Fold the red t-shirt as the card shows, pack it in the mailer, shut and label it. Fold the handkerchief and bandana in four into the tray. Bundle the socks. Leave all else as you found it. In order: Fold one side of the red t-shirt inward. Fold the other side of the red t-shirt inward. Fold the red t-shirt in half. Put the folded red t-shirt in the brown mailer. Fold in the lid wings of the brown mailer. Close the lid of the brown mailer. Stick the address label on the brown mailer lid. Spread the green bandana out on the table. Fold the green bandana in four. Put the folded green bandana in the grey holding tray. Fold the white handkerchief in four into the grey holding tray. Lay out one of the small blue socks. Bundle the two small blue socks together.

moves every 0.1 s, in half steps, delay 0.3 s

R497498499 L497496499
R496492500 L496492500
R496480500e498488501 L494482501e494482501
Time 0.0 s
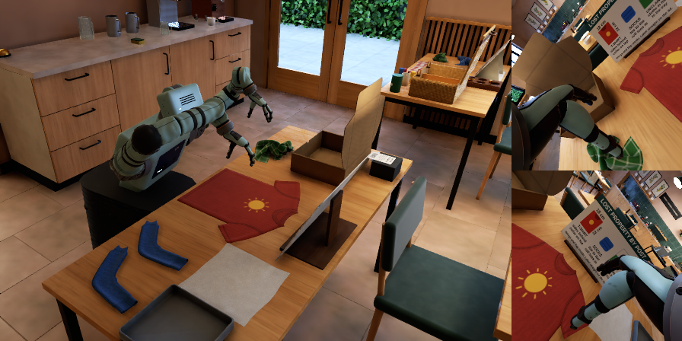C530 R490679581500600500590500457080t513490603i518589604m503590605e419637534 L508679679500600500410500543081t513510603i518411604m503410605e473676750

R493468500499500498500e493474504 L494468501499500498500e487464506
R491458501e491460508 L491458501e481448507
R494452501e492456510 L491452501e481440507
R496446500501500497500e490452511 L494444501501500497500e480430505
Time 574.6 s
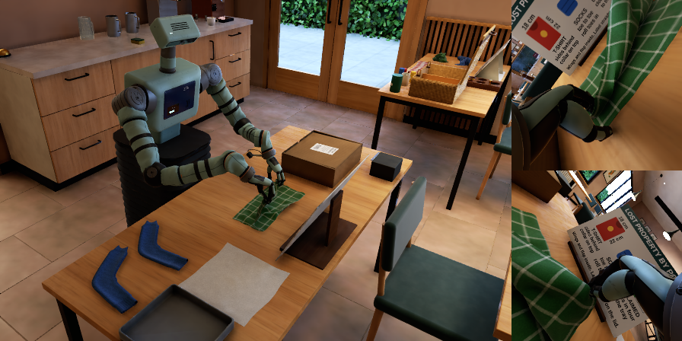C530 R518712571524596484596474491000t511537604i518540605m504536603e415691576 L527737637500600500429500570032t513483604i518439605m503439605e489708723

R518536484503500503500 Lm501499500
R509538489
R503522495501500502500
hold
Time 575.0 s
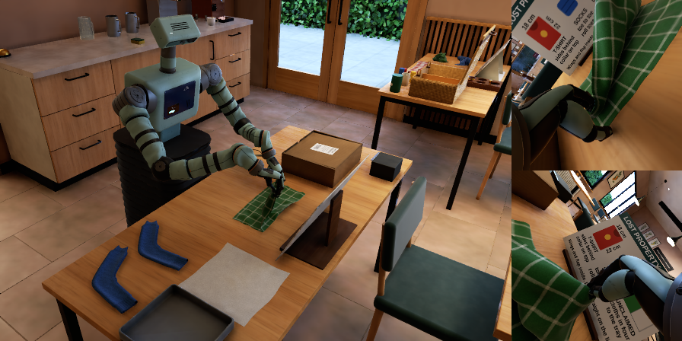C530 R526710570522596484597477494000t511537604i518540605m504536603e422686577 L527737637500600500429500570032t513483604i518439605m503439605e489708723

hold
Lm499499501
Lt500497500i500503500m499502500
L499498498t500495500i500505500m500505500
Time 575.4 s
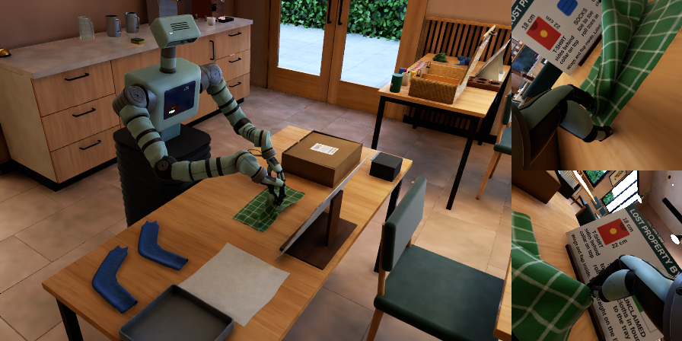C530 R527715568521597486597478494000t511537604i518540605m504536603e422687577 L527737637500600500429500570032t513483604i517439605m504439605e489708723

Li500505500m500505500
L500498500t500496500i500505500m500505500
L502500499t500496500i500505500m500505500
Lt500496500i500506500m500505500
L500502500t500496500i500506500m500505500
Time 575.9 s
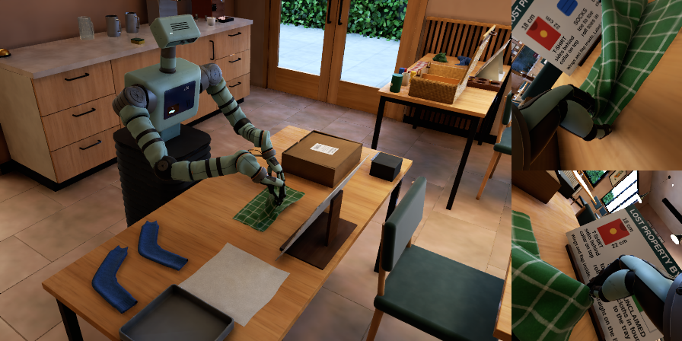C530 R527715568521597485597478494000t511537604i518540605m504536603e422687577 L527737636500600500429500570023t513479604i517443605m504443605e489708722

L500504500t500496500i500506500m500505500
L500504500t500496500i500506500m500505500
L500504500t500496500i500506500m500505500
L500502500t500496500i500507499m500505500
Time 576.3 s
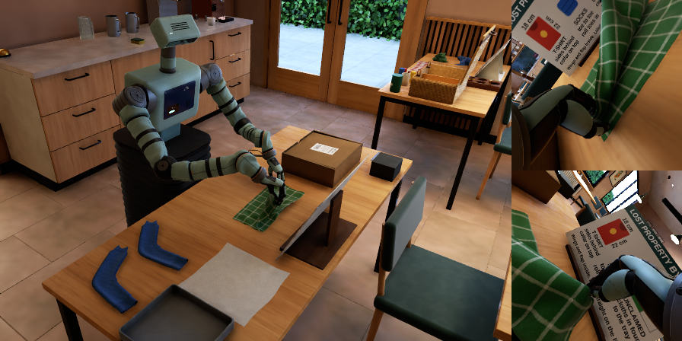C530 R527715568521597485597478494000t511537604i518540605m504536603e422687577 L528737636500600500429500570013t513474604i517449606m503449605e489708722

L500502500t500496500i500507499m500505500
L500502500500500500500t500496500i500506499m500505500
L500502500t500495500i500505499m500505500
L500504500t500494500m500505500
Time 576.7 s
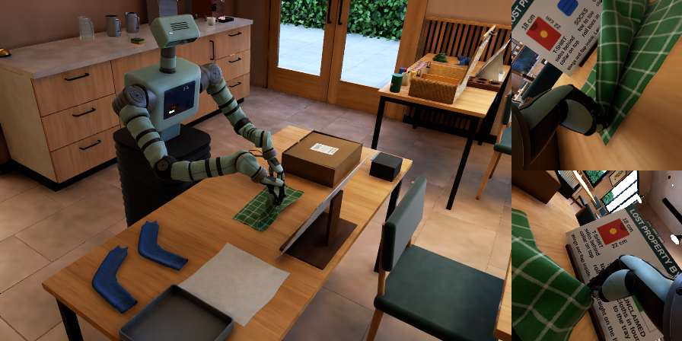C530 R527715568521597485597478494000t511537604i518540605m504536603e422687578 L528737635500600500429500570002t513470604i518456606m503455605e489708721

Lt500490497i499507498m500503499
L500504503t502475490i498515493m501508496
Lt504463480i496523487m501512493
Lt505461477i496525485m501513492
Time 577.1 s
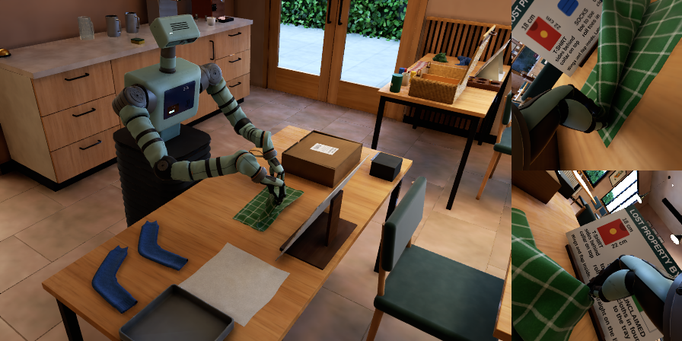C530 R527715568521597485597478494000t511537604i518540605m504536603e422687578 L528737635500600500429500570000t513470606i518459605m503459606e490707721

L498502501
hold
Lt505464479
hold
hold
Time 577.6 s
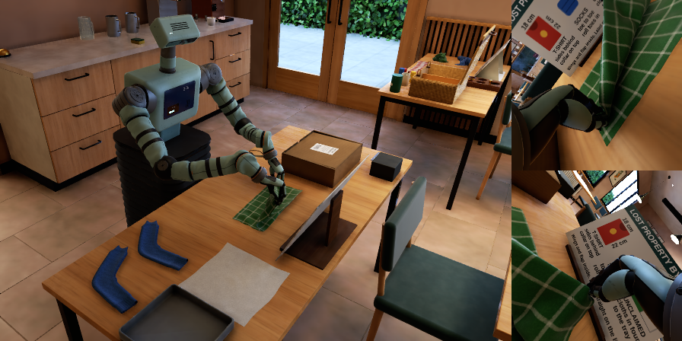C530 R527715569521597485597478494000t511537604i518540605m504536603e422687578 L529738635500600500429500570000t513467605i518459605m504462604e490708721

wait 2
R496490498500502497500 L500496500496500495500
R489480494 L499488498494500490500
R484468488499504496500 L499476493490500485500
R480458483499506496500 L501468486488500484500
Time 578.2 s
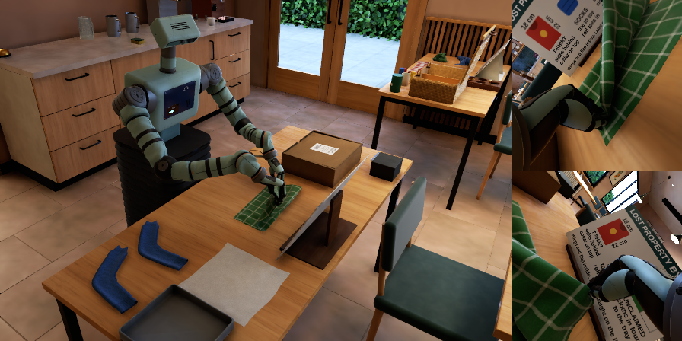C530 R527714568522597485597477494000t511537604i518540605m504536603e422687577 L529737635501600499429502570000t513466605i519459605m504462604e489708721

R479456479500508497500 L506466476488500484500
R482458476502510499500 L509470471491500487500
R487468482502508499500 L509478474495500491500
R492478488502504499500 L507484481498500494500
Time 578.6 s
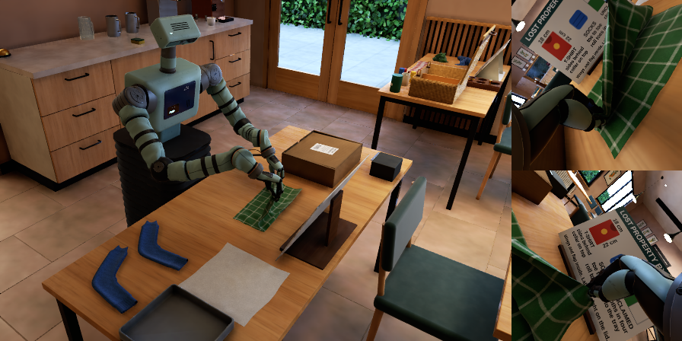C530 R523707565523596484596475489000t511537604i518540605m504536603e419686574 L530731631513599491430515569000t513465604i518460605m504463604e489708721

L504490489497500497500
L500494497
R497496503
hold
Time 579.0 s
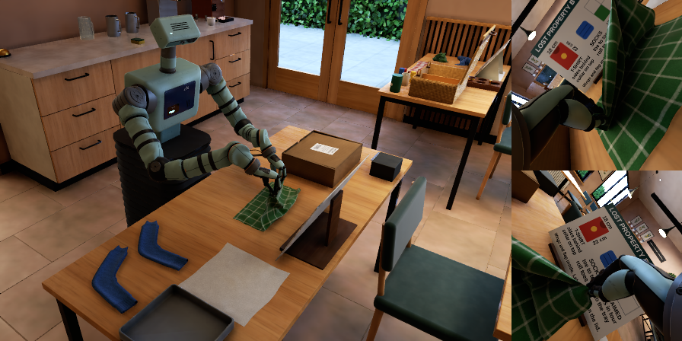C530 R521702562523596484596474486000t511537604i518540605m504536603e418685573 L532728626517598488430520569000t513465604i518460605m504463604e490707718

hold
hold
hold
hold
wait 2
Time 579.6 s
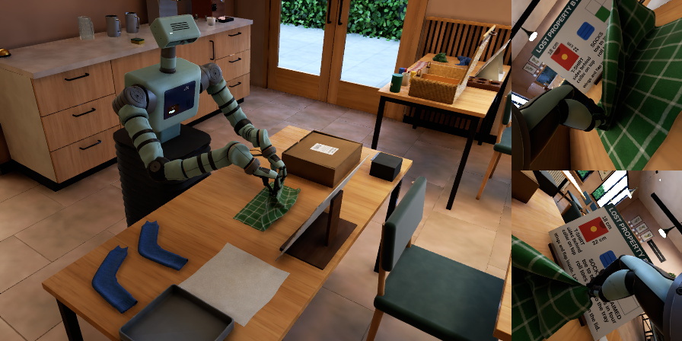C530 R521702562523596484596474486000t511537604i518539605m503537603e418685573 L532728626517598488430521569000t513465604i518460605m504463604e490707718

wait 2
R499496498 L507484499499500498500
R499496496 L516468494496500495500
R501496492499500498500 L525454489495500491500
R504496489 L535444482494500490500
R505496485497502497500 L545440476494500490500
R507498481496502495500 L554440474495500491500
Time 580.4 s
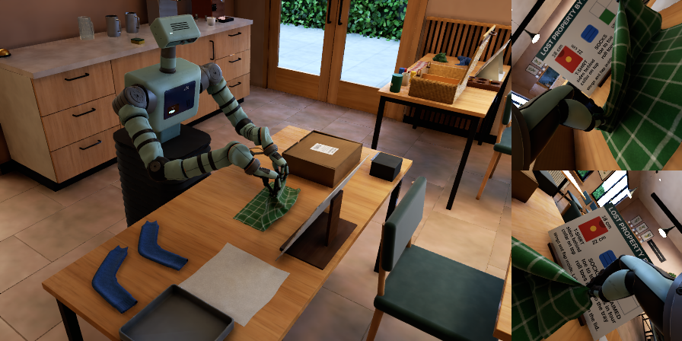C530 R522702560524596484595474486000t511537604i518539605m503537603e418685572 L536722625520597486431524568000t513465604i518460605m504463604e492705716

R511498477496502495500 L559442470495500494500e542456466
R514498474499502496500 L560446466495500494500e542452463
R516498476498502494500 L562460467495500494500
R516498476496502493500 L557474471496500495500
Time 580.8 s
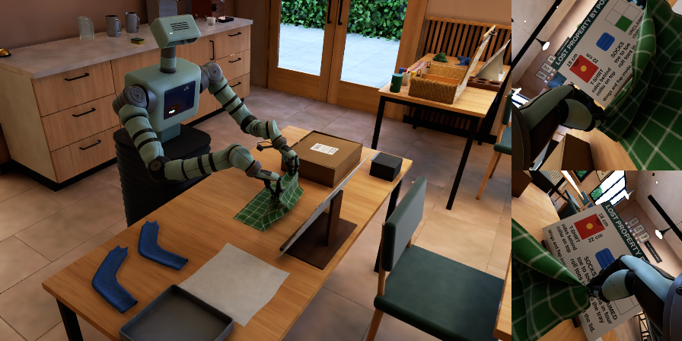C530 R524702555526595482595471485000t511537604i518539605m503537603e419683572 L549709617526595482433532567000t513465604i518460605m504463604e500698710

R516498478495502494500 L545484476498500494500
R512500484496500495500 L532490482496500493500
R505498493 L515494492
R499498498 L503498500
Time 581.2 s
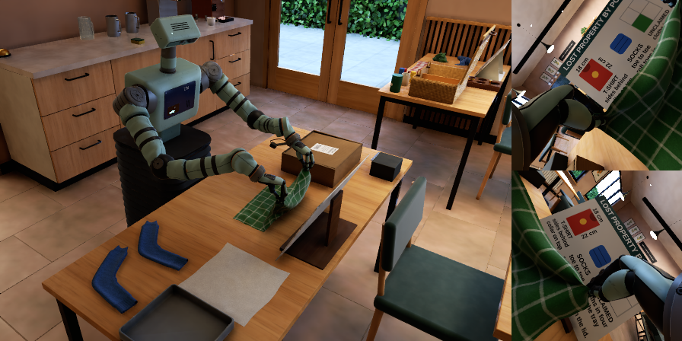C530 R528703550530593479593467485000t511537604i518539605m503537603e422681572 L561704611529593480434535567000t513465604i518460605m504463604e506689703

R498502501 L498504501
R498510501 L500510500500500500500
R500520500501502502500 L503520497501500502500
R503528497503502503500 L505528496503500503500
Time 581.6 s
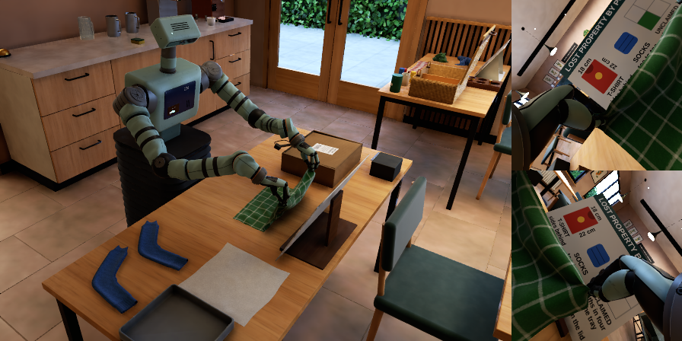C530 R529704549531593479593466485000t511537604i518539605m503537603e422681573 L563704610531593479435537566000t513465604i518460605m504463604e506689702

R503532497503500503500 L504530499
R502530499 L504526499500500503500
R500522500 L502520499
R499512498500500503500 L500512500
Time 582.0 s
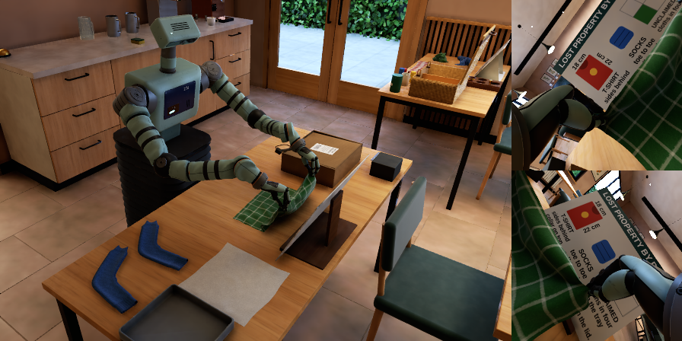C530 R530710548529594480593468485000t511537604i518539605m503537603e424682574 L564711609530593480434535567000t513465604i518460605m504463604e506689700

R498504501 L500504500
R497498503500500500500
hold
R498496501
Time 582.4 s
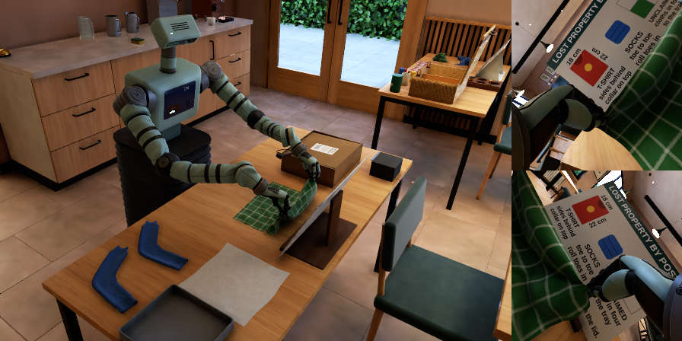C530 R530714547528594481594469485000t511537604i518539605m503537603e425682575 L565715608528594480434534567000t513465604i518460605m504463604e505689700

hold
L498496501501500502500
hold
hold
hold
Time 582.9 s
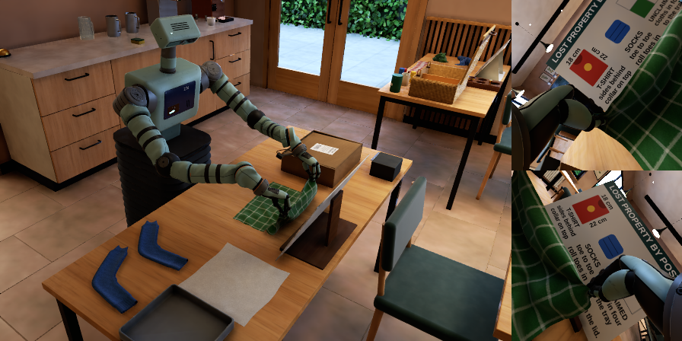C530 R530714547528594481594469485000t511537604i518539605m503537603e425682575 L565714608528594480434534567000t513465604i518460605m504463604e505689699

hold
R497496503 L497496503
hold
R497496503
hold
R497496503
hold
R492500507 L493500504499500498500
R482504513499500498500 L485504510497500497500
R472510519498500494500 L476510518498500494500
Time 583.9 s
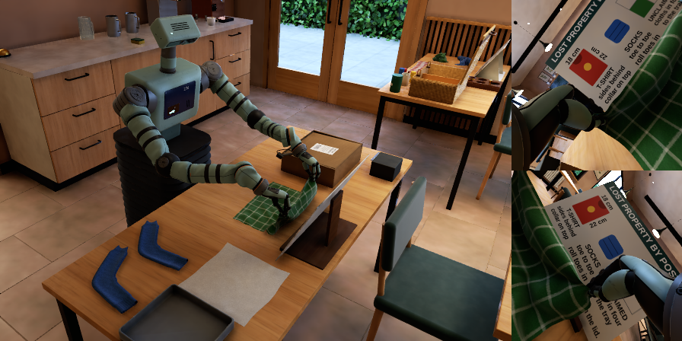C530 R530714548528594481594469485000t511537604i518539605m503537603e424682575 L565714608528594481434533567000t513465604i518460605m504463604e505689699

R460516527496500493500 L466516525496500493500
R450522534495500491500 L455520531495500491500
R445524538494502490500 L448522535492500491500
R442524540495504488500 L445526538491500489500e463542549
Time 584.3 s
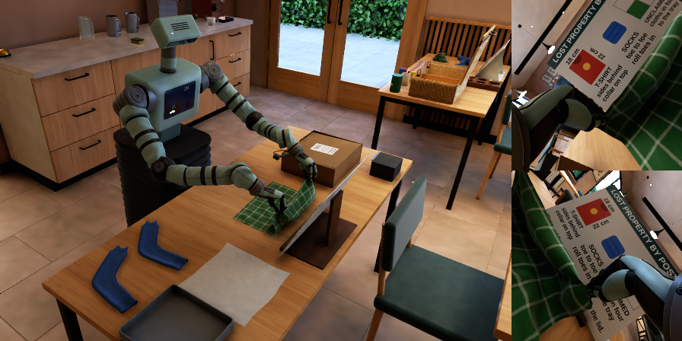C530 R525717551531593479593466485000t511537604i518539605m503537603e417689575 L560717612531593479435537566000t513465604i518460605m504463604e502694705

R443526542495506488500 L444528539492500488500e459540550
R443528542494506487500 L442528540492500488500e452540548
R442532540494506484500 L444530539492500488500e446538548
R445530538495506486500 L447530536492500488500e446534542
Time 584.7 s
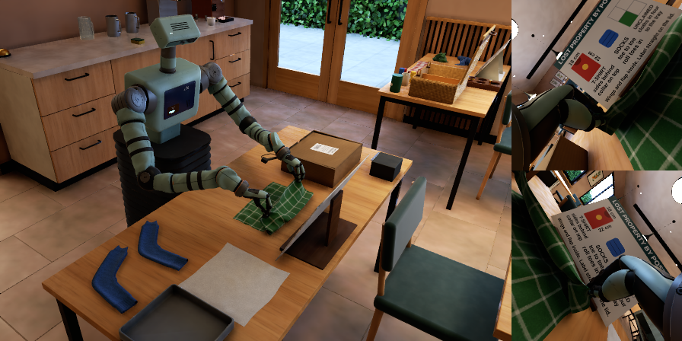C530 R511724561539588473588456484000t511537604i518539605m503537603e402702581 L547724621540588473439548563000t513465604i518460605m504463604e493705716

R451526532495504488500 L450528534494500490500e448528538
R460524527496504490500 L458524528493500492500e454522530
R472518522499504493500 L470516521495500494500e466514522
R481510514499504496500 L482510513e481508512
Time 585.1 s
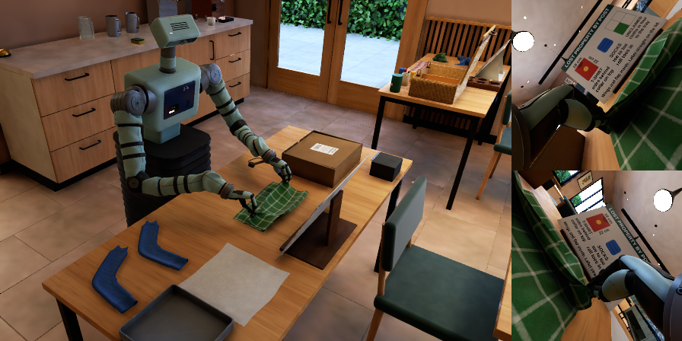C530 R501730568546583469583447483000t511537604i518539605m503537603e388712592 L537730628546583469443555561000t513465604i518460605m504463604e481712727

L491502505499500498500e493502504
hold
hold
R498498501
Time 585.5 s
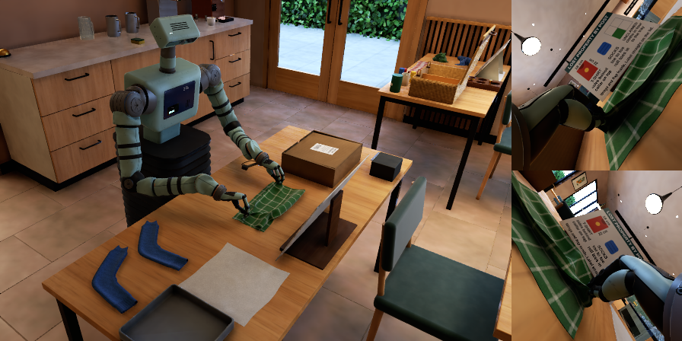C530 R497732571548581467581444482000t511537604i518539604m503537603e384715598 L532732631549581466444558559000t513465604i518460605m504463603e476714730

hold
hold
R498498501
hold
R500498500
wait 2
R494498502 L497498503
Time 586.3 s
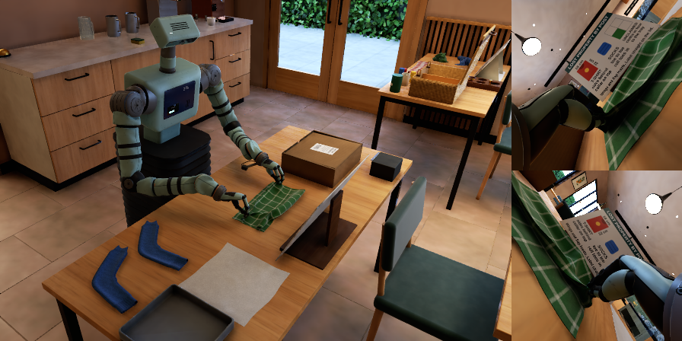C530 R497733571548581467581444482000t511537604i518539604m503537603e384715598 L532732631549581466444558559000t513465604i518460605m504463603e476714730

R490498506499500498500 L494500505499500498500
R482498510 L491502508
R479500513499500496500 L488502511497500497500
R478502514 L486502512
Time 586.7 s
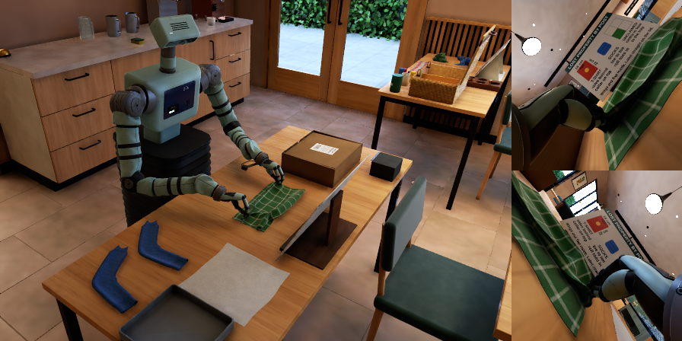C530 R496733571548581466581444482000t511537604i518539604m503537603e383715599 L532733631549580466445558559000t513465604i518460605m504463603e475715731

R478500514497500497500 L486502512499498498500
R482502510 L489502509499498498500
R490500506499500498500 L494500505499500498500
R495498504 L497498503
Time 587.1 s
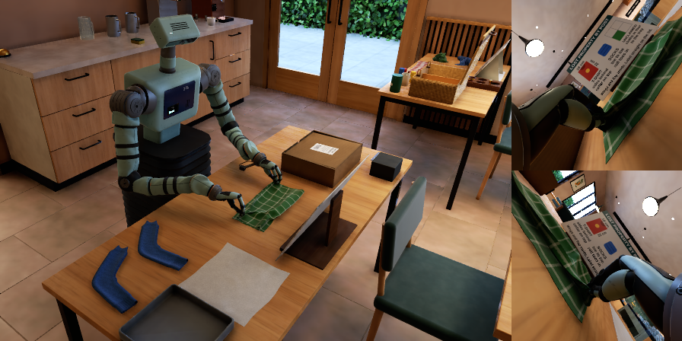C530 R491734574550579465580442483000t511537604i518539604m503537603e378717603 L530734633550579466445560558000t513465604i518460605m504463603e472716733

hold
hold
hold
hold
hold
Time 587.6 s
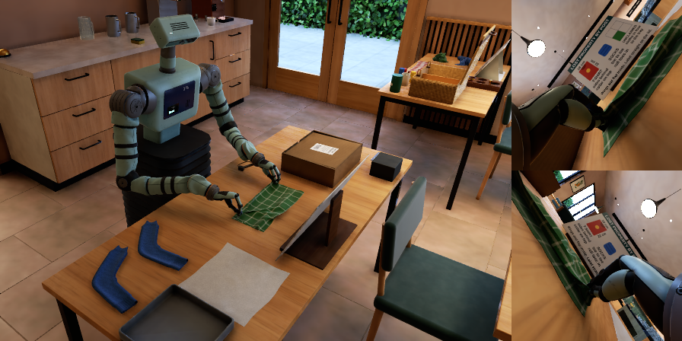C530 R490734575551579465579441483000t511537604i518539604m503537603e376717604 L529734634551579465445561558000t513465604i518460605m504463603e471716733

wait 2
R502496499
R506496495501500502500 L498496501501500502500
R509496492503500503500 L498494501
R510496494503500503500 L500494500501500502500
R510494494 L500496500501500502500
R506494495501500502500 L498496501501502502500
R503496497
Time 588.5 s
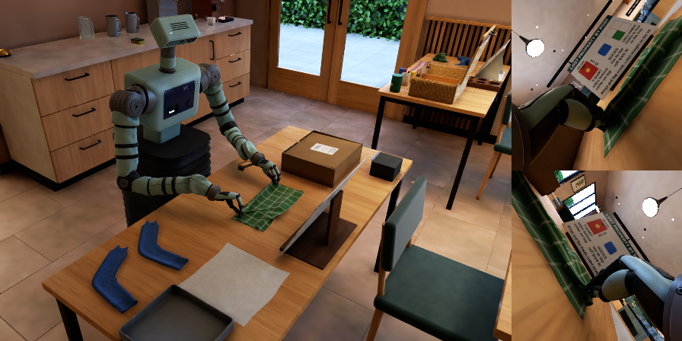C530 R492734573550580466580443482000t511537604i518539604m503537603e379716601 L529734634550580466445560558000t513465604i518460605m504463603e471716733

hold
L498496501
hold
hold
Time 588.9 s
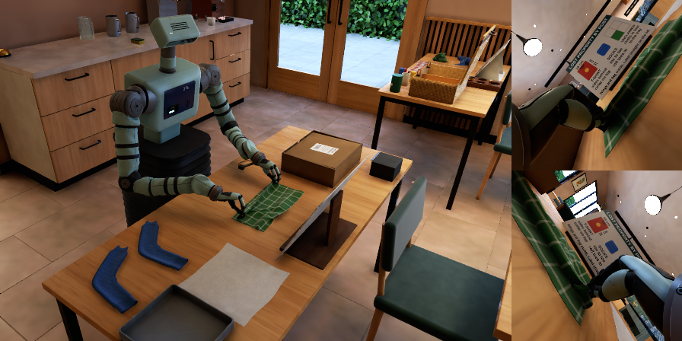C530 R493734572549581467581444482000t511537604i518539604m503537603e380716600 L529734634549580466445558559000t513465604i518460605m504463603e472715734

Rt503518491i498490495m500504500
Rt498487501i499508502m500509501
Rt498483501i499508502m500509500
Rt499483501i499508502m500510501
Rt499489500i499508501m500511502
Ri500508501m500510502
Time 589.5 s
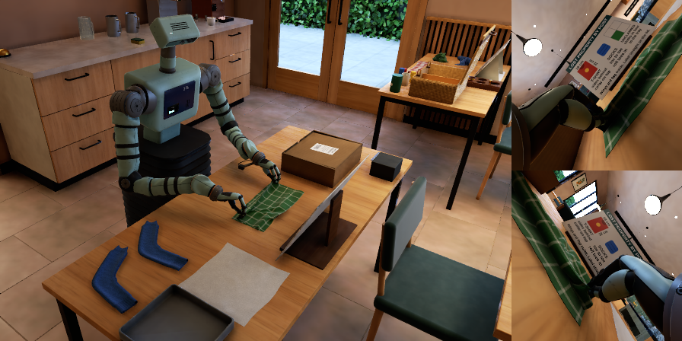C530 R493734572549581467581444482000t509533604i518543605m503543603e380716600 L529734634549580466445558559000t513465604i518460605m504463603e472715734

Ri500508501
Ri500508500
Ri500508500
Ri500508499
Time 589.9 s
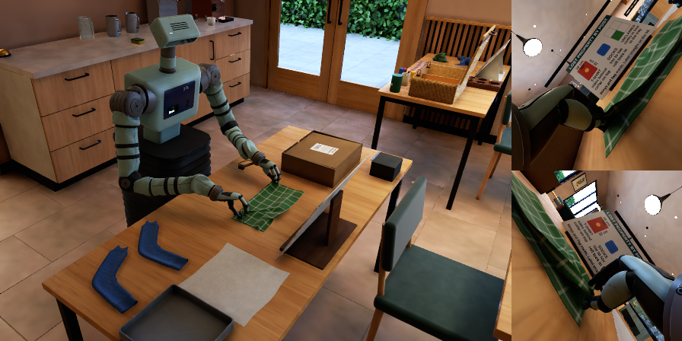C530 R493734572549581467581444482022t508519604i517553607m503555605e380716600 L529734634549580466445558559000t513465604i518460605m504463603e472715734

Ri501508499
Ri501507499
Ri501504499 Lt502480490i498511495m500497500
Ri500502499 Lt497511500i499492502m500491501
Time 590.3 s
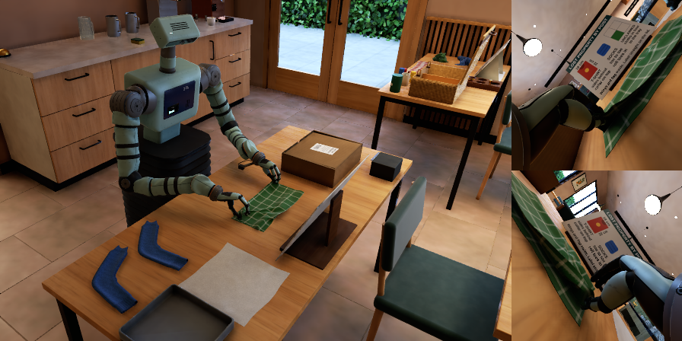C530 R493734572549581467581444482028t508518604i517562607m503556605e380716600 L529734634549580466445558559000t513465604i518460605m504463603e472715734

Lt496515500i499492502m500491500
Lt497516500i499492502m500491500
Lt498510500i500492501m500489501
Li500492501m500490502
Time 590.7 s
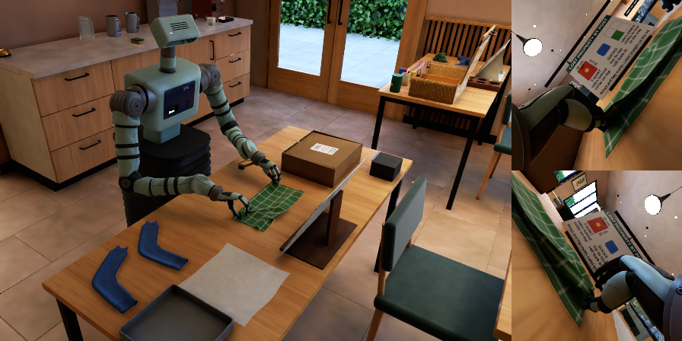C530 R493734572549581467581444482031t508518604i518567606m503556605e380716600 L529734634549580466445558559000t511469604i517457606m504457604e472715734

Li500492500
Li500492500
Li500492500
Li501492499
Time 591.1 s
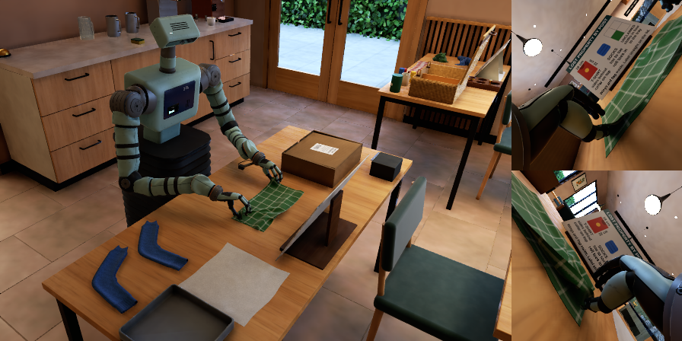C530 R493734572549581467581444482031t508518604i518568605m503556605e380716600 L529734634549580466445558559022t508481604i517447607m504445605e472715734

Li501492499
Li501493499
Li500496499
R500498500501500502500
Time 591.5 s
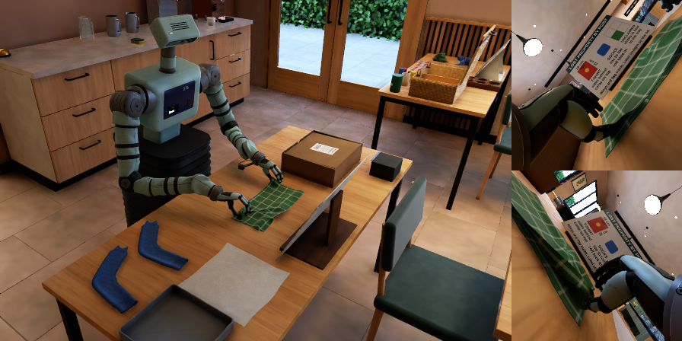C530 R493734572549581467581444482031t508518604i518568605m503556605e380716600 L529734634549580466445558559028t508482604i517438607m504444606e472715734

R500498500504500505500
R503496500505500509500
R506496500509502513500 L497496503
R507498499515504517500 L494496505
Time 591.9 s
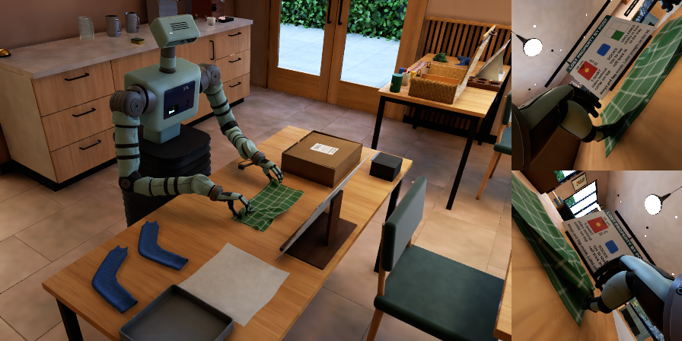C530 R493734572548582468581445481031t508518604i518568605m503556605e381715599 L529734634549580466445558559031t508482604i518433605m504444606e472715734

R507498496517504520500 L492498507
R507498496518504524500e537484473 L492498507
R507498496518504524500 L490496506
R506498498517504525500 L490496506
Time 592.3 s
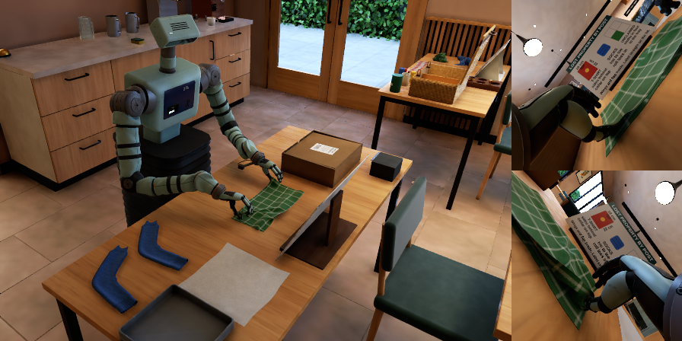C530 R495734572538589474586456475031t508518604i518568605m503556605e386714595 L528734634549580466445558559031t508482604i518433605m504444606e471715734

R504496499517504525500 L489498509
R503496500518506524500 L486498512
R502498499517506522500 L485496510
R502498499513504521500 L486498512
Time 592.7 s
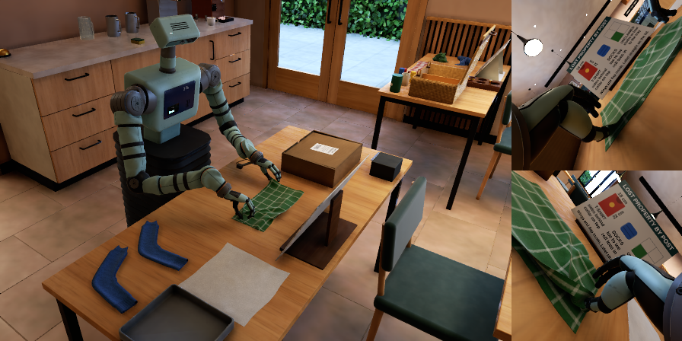C530 R496735572520597486592477468031t508518604i518568605m503556605e394710591 L526734636549580466445558559031t508482604i518433605m504444606e470716736

R502496499510504515500 L489498509
R500496500506502510500 L490496506
R491498505504502507500 L490496506
R482496510 L491498508
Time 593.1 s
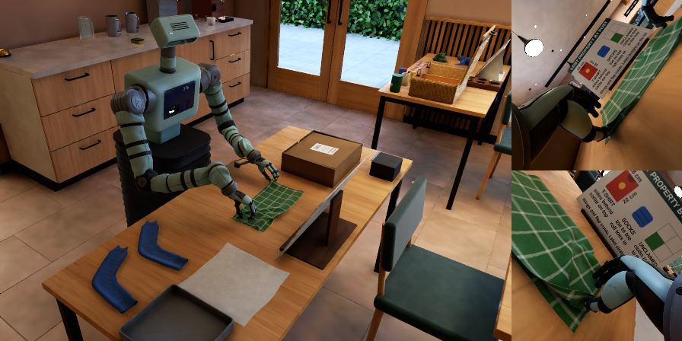C530 R496735571504600497593496463031t508518604i518568605m503556605e402708591 L524734638549580466445559559031t508482604i518433605m504444606e467716738

R471496515 L488496511e499498508
R461498519 L484494512
R456498523 L483492515501500502500
R452496527 L485488513504500502500
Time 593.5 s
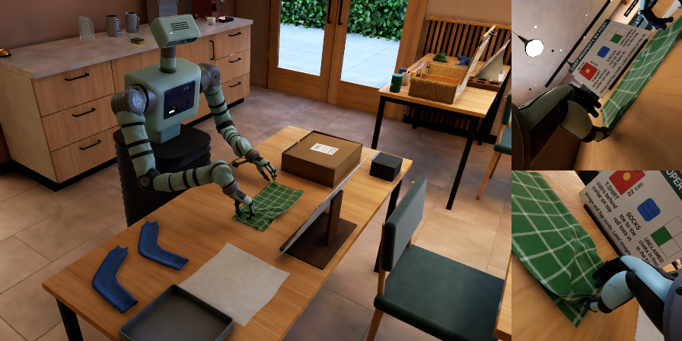C530 R493735573499600500592501462031t508518604i518568605m503556605e400709592 L522734640549580466445558559031t508482604i518433605m504444606e466716740

R450496531 L489480512511504506500
R453496531 L491470511518510514500
R461490526500496500500 L497466508520514517500
R473484521500494500500 L502466506523518517500
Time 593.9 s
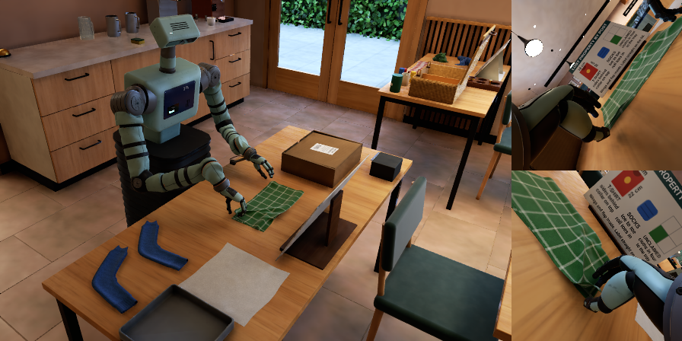C530 R483735578500600500592500462031t508518604i518568605m503556605e391713596 L518732642547582468444556561031t508482604i518433605m504444606e466715743

R483476517499488498500 L505468503522518516500
R490470516497484497500 L507472502518518514500
R496470511497486497500 L508476501514516509500
R499476508499488498500 L507480499510512505500
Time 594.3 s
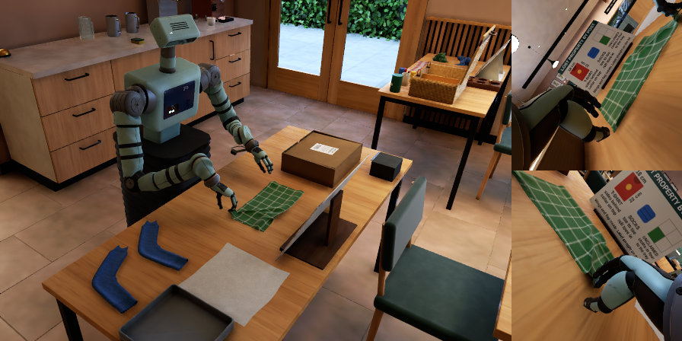C530 R476732584501600499594499467031t508518604i518568605m503556605e385714597 L518725644532592479447536577031t508482604i518433605m504444606e479710743

R500486506 L503488500505506503500
R498494501502498499500
hold
R497496500500500500500
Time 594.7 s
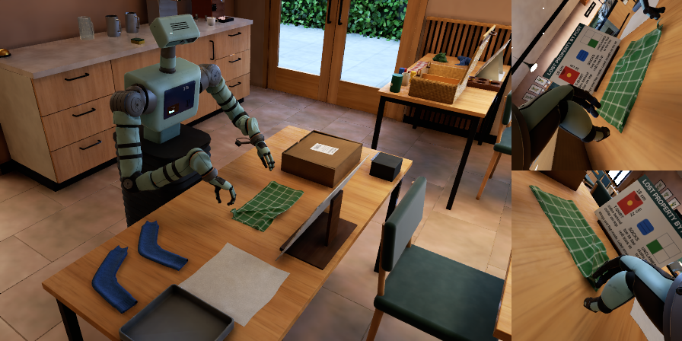C530 R476727586502600498597497475031t508518604i518568605m503556605e385714595 L519722644526595483453528584031t508482604i518433605m504444606e487706742

hold
R498498501
B501499499
B504493489
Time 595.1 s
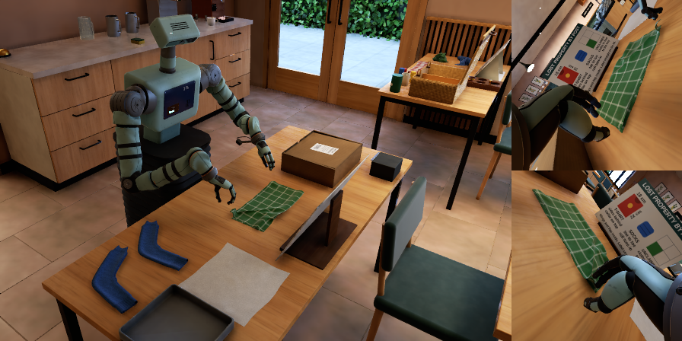C530 R475727586503600498597497475031t508518604i518568605m503556605e385714595 L519721644526595483453527584031t508482604i518433605m504444606e487706742

B510484474
B514479465
B513480467
B507489482
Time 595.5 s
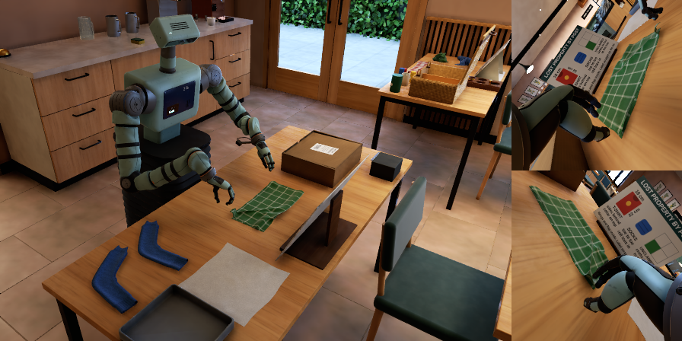C530 R472727580502600497596497471031t508518604i518568605m503556605e381714592 L518721637525595482456528585031t508482604i518433605m504444606e489706734

hold
hold
hold
hold
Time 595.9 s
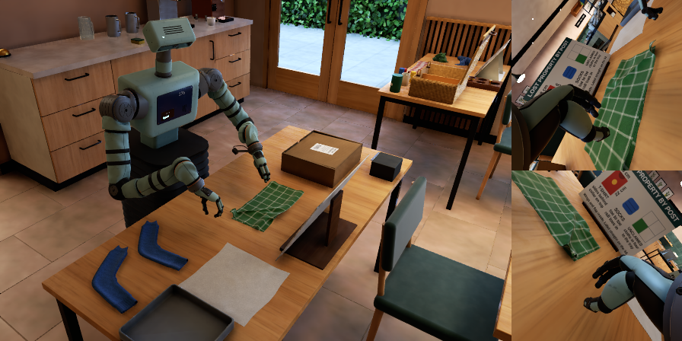C530 R464728567503600499594497465031t508518604i518568605m503556605e375714587 L514722621524595481461527588031t508482604i518433605m504444606e492706723

hold
hold
hold
hold
